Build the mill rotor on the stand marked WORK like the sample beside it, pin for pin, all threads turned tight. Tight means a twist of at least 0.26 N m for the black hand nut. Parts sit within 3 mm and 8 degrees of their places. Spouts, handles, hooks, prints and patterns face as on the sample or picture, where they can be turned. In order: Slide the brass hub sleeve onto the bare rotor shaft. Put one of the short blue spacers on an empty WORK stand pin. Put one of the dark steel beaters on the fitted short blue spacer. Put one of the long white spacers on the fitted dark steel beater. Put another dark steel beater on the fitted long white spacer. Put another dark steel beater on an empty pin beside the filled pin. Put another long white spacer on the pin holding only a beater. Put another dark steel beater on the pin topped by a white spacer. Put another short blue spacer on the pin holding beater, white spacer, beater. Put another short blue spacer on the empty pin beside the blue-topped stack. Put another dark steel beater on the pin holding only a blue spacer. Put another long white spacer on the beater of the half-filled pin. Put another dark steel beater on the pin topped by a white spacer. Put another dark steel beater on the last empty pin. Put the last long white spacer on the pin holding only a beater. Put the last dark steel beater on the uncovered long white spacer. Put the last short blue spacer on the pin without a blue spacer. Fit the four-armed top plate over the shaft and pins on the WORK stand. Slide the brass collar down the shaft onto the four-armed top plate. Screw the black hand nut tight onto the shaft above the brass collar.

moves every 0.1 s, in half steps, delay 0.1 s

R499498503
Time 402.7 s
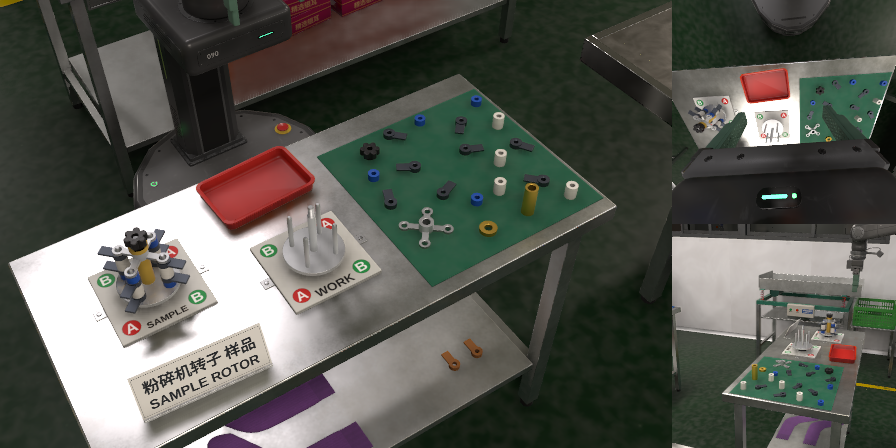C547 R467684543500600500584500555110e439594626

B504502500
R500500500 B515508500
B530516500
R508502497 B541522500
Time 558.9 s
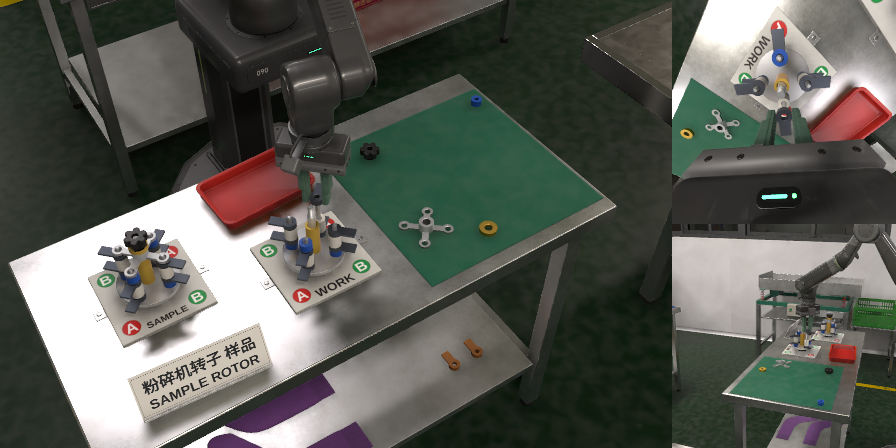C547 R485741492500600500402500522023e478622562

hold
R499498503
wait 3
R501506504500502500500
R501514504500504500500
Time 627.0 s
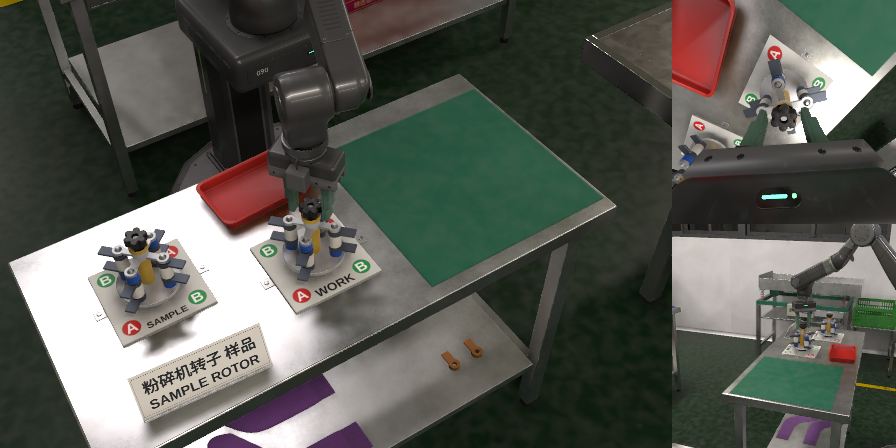C547 R483739483500600500599500484048e477626557

R501498502500392500500
R499498503499390498500
R499498503499390498500
R501498502500392500500
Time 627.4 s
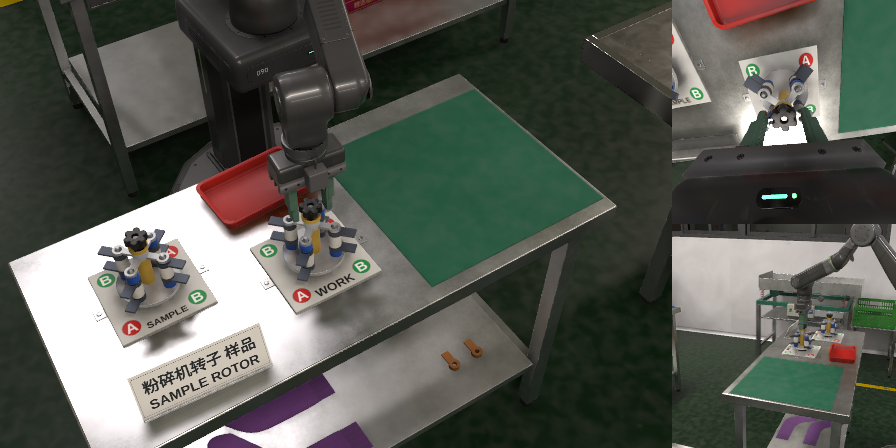C547 R483739483500600500571500570048e477626557

R501500502500392500500
R501500502500392500500
R499498503498402501500
R501498502497442499500
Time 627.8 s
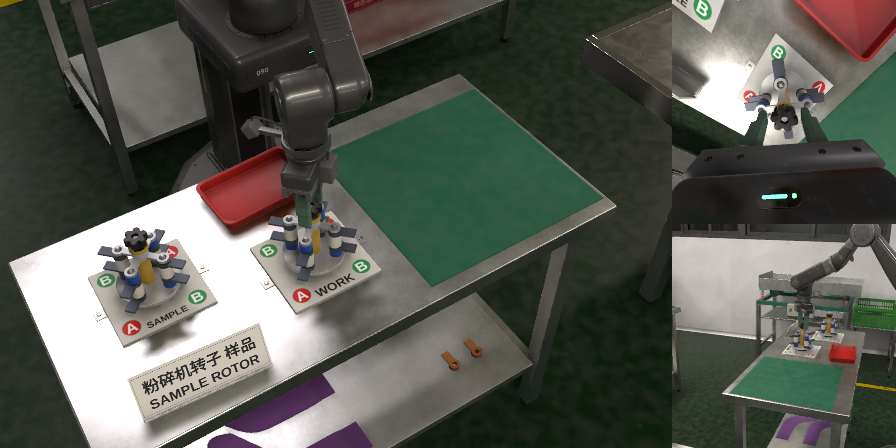C547 R483739483500600500509500600048e477626557

R501498502500482500500
hold
hold
R499498503500500500460
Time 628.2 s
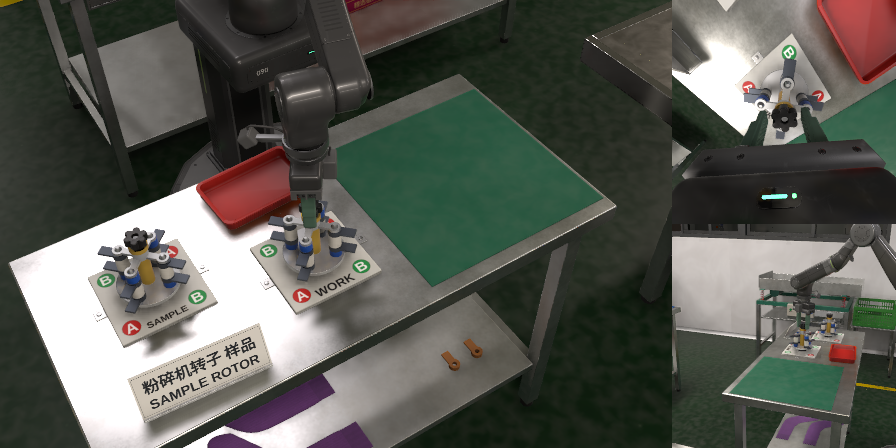C547 R483739483500600500501500600048e477626557

R499498503499500498460
R501498502499500498460
hold
R501498502500500500463
hold
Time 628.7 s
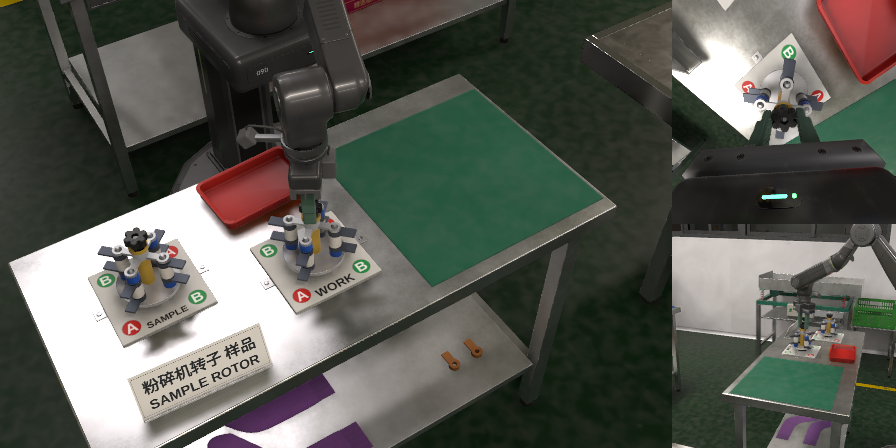C547 R483739483500600500501500600034e477626557

R501498502498510501500
R501498502499546503500
R501498502501582502500
R500498500501598502500
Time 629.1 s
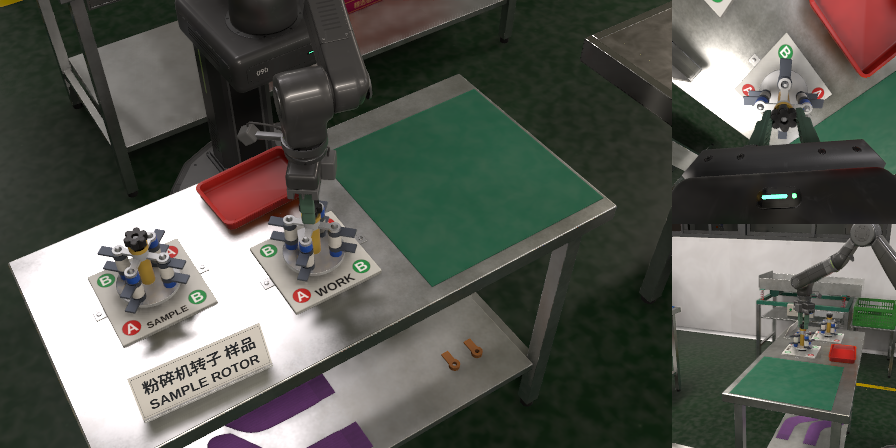C547 R483739483500600500525500597034e477626557

R500498500501600502500
R500498500501598502500
R500498500501598502500
R500498500501600502500
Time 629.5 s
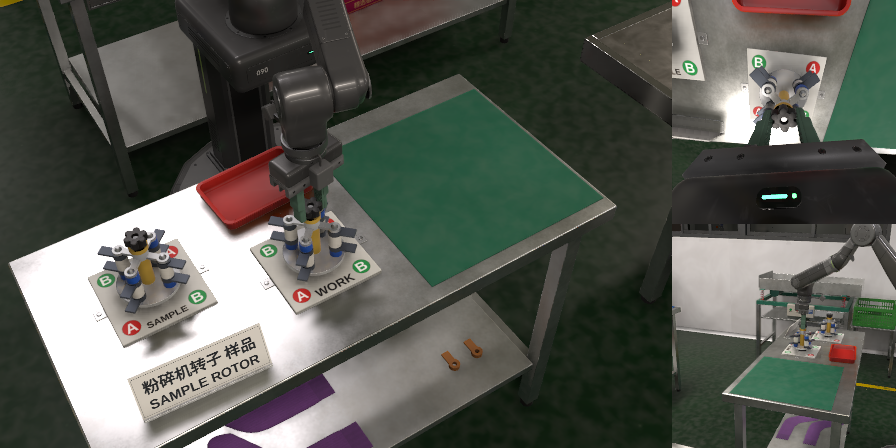C547 R483739483500600500589500545034e477626557

R500498500501600502500
R500498500501598502500
R500498500501598502500
R500498500501600502500
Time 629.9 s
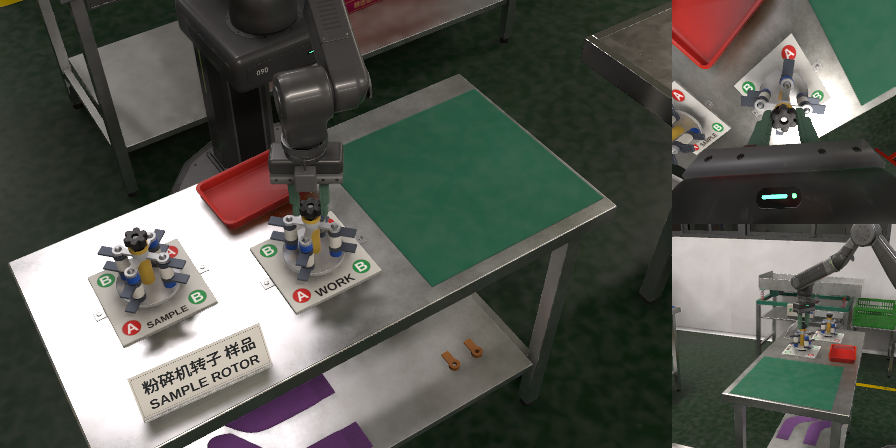C547 R483739483500600500598500480034e477626557

R500498500503600501500
R500498500503600501500
R500498500501600502500
R501498502500496500500
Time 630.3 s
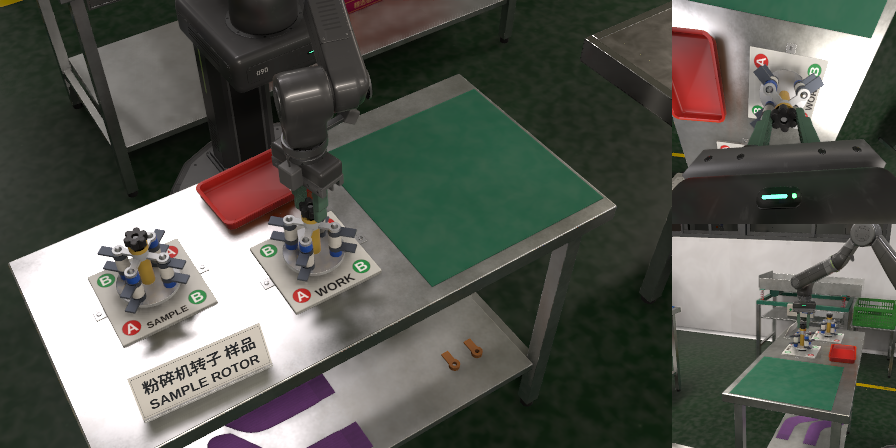C547 R483739483500600500559500419034e477626557

hold
hold
hold
hold
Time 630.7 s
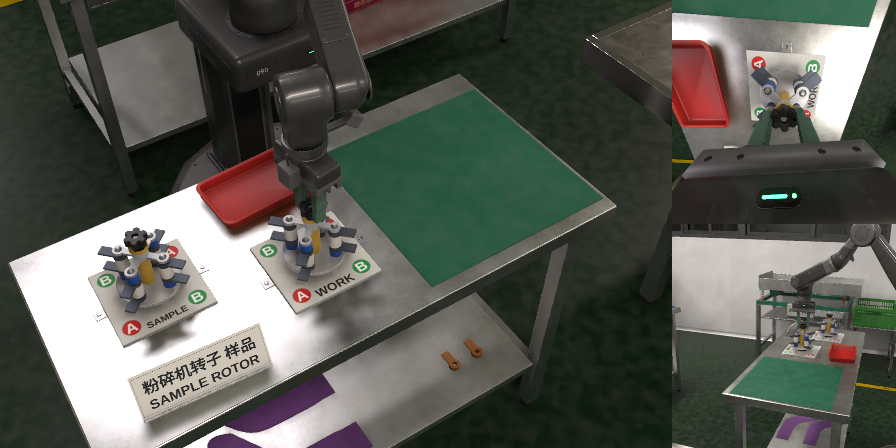C547 R483739483500600500565500424034e477626557

R501498502500510500500
R501498502500522500500
R501498502498522501500
hold
hold
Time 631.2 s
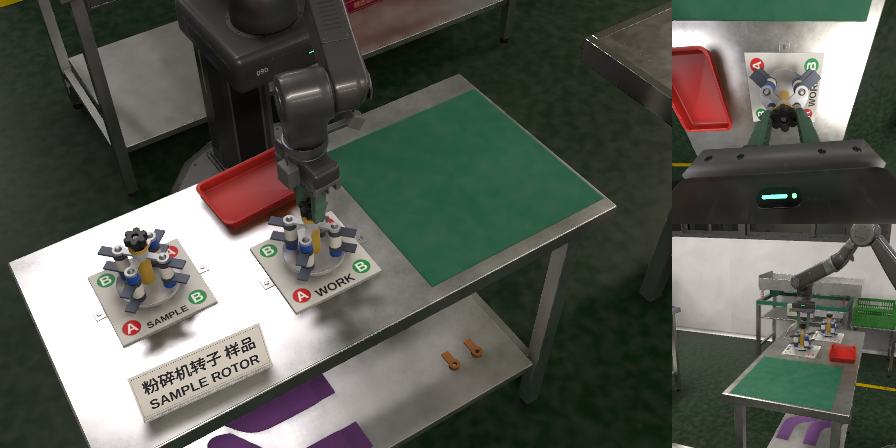C547 R483739483500600500560500420034e477626557

R501498502500510500520
hold
hold
hold
hold
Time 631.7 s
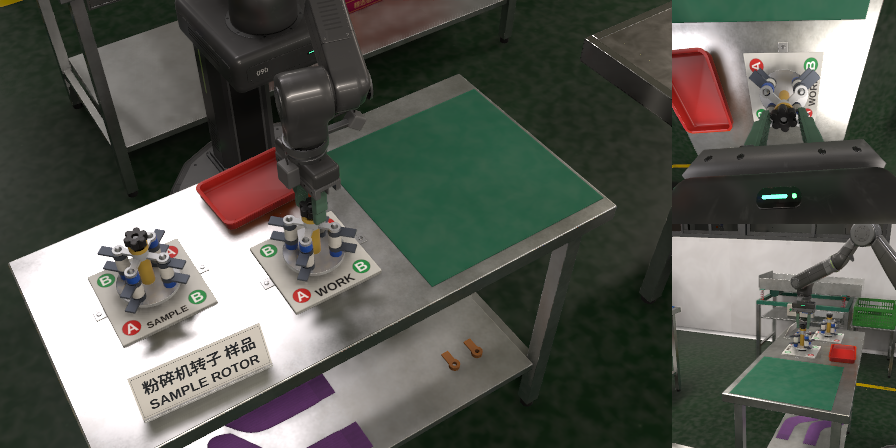C547 R483739483500600500558500418054e477626557

hold
R499496503
R499482503
R501464502
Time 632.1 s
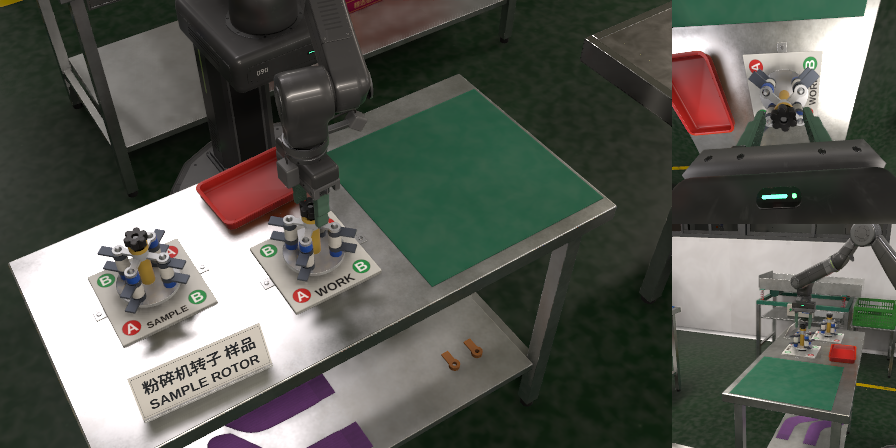C547 R483738483500600500556500417054e477625558

R501440502
R501422502
R501418502
R501426502
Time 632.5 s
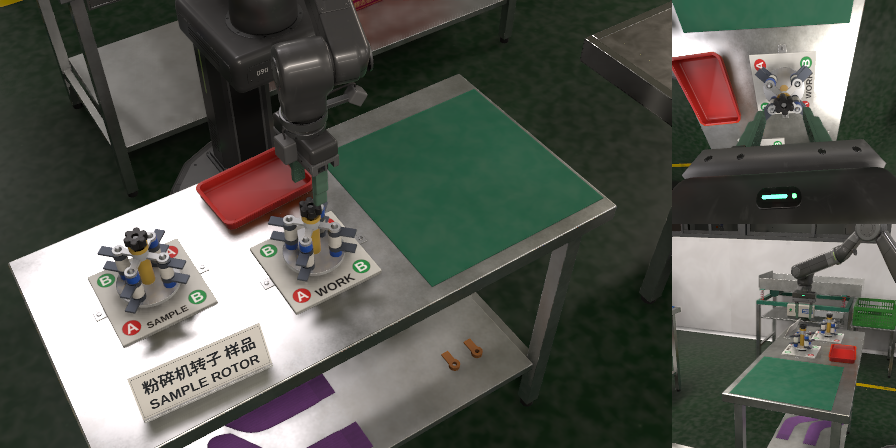C547 R483723483500600500556500417054e475619564

R499446503
R499466503
R501484502
hold
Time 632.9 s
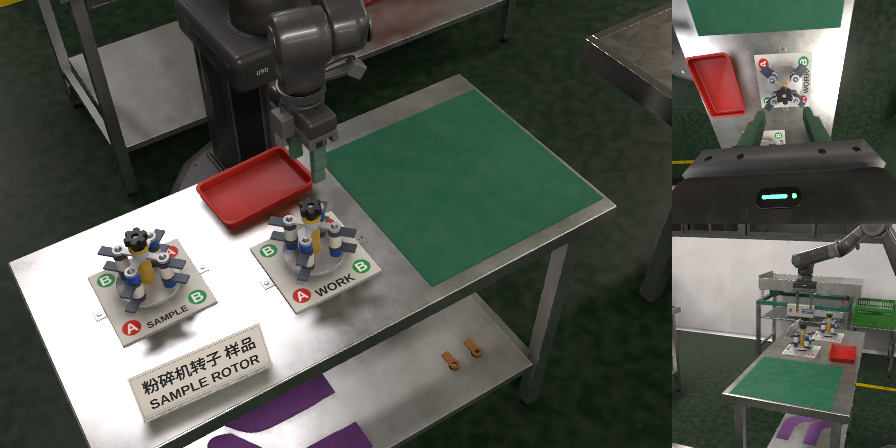C547 R483714483500600500556500417054e474617566

R501498502
hold
hold
hold
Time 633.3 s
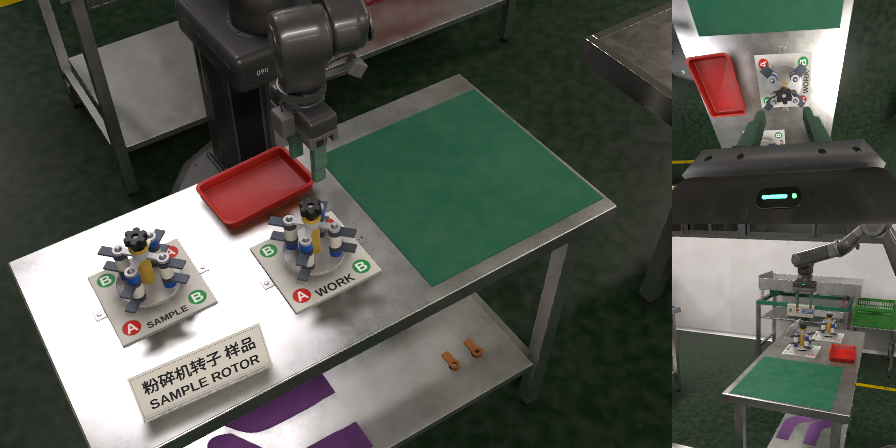C547 R483714483500600500556500417054e474617566

hold
hold
hold
hold
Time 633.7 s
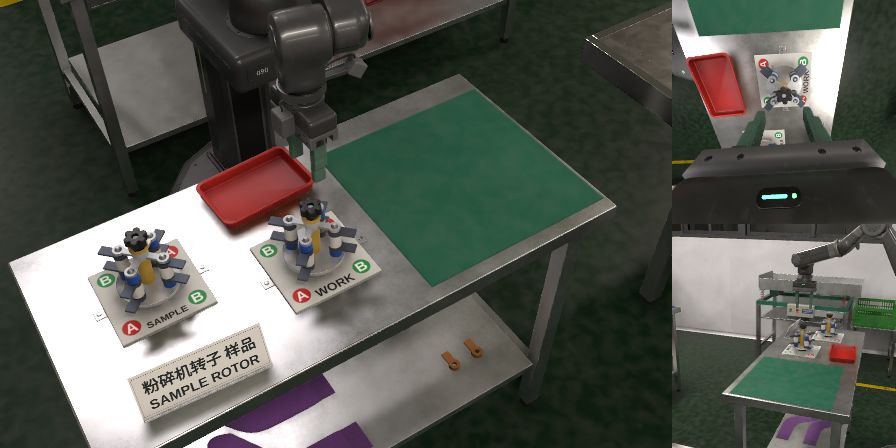C547 R483714483500600500556500417054e474617566

done
